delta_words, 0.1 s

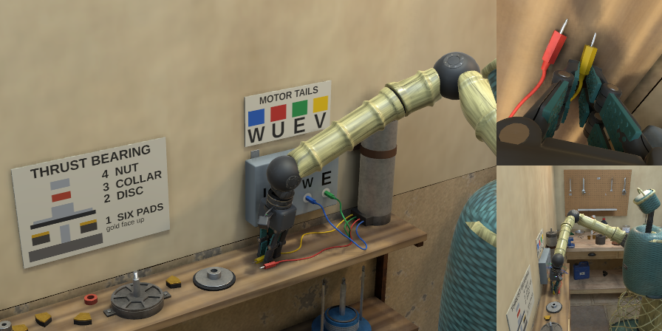R 49 993 1794, -15 98 12, -68 -19 71, 12. Camera 1014, 0 39 92, 100 0 0

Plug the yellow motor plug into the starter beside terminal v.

R down 3 away 1 tipaway 0 close 12
